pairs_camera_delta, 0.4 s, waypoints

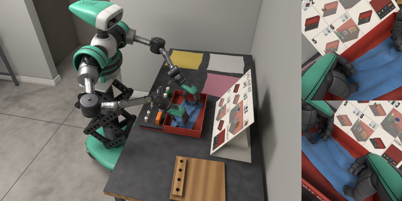R 163 106 1361, 16 69 71, 98 -5 -17, 33, tips 16 21 124, 21 69 125, 4 69 125, -12 70 121, -27 71 110. L 245 19 1462, 11 86 49, -88 -14 45, 22, tips 15 -28 124, 21 -64 125, 4 -64 125, -12 -65 121, -27 -67 110. Base. Camera 975, -5 -78 -63

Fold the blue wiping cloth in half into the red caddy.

R: position x=+5 y=+3 z=+2 rotation rx=+0.1 ry=-1.0 rz=+1.1 grip=+18 thumb thumb_x=+0 thumb_y=-14 thumb_z=+0 index index_x=+0 index_y=+7 index_z=+0 middle middle_x=+0 middle_y=+6 middle_z=+0 ring ring_x=+0 ring_y=+6 ring_z=+0 little little_x=+0 little_y=+7 little_z=+0 | L: position x=+3 y=+4 z=+1 rotation rx=+0.6 ry=-0.7 rz=+0.9 grip=+15 thumb thumb_x=+0 thumb_y=+12 thumb_z=+2 index index_x=+0 index_y=-5 index_z=+0 middle middle_x=+0 middle_y=-3 middle_z=+0 ring ring_x=+0 ring_y=-4 ring_z=+0 little little_x=+0 little_y=-4 little_z=+0 | base forward=+0 left=+0 turn_left=+0.0
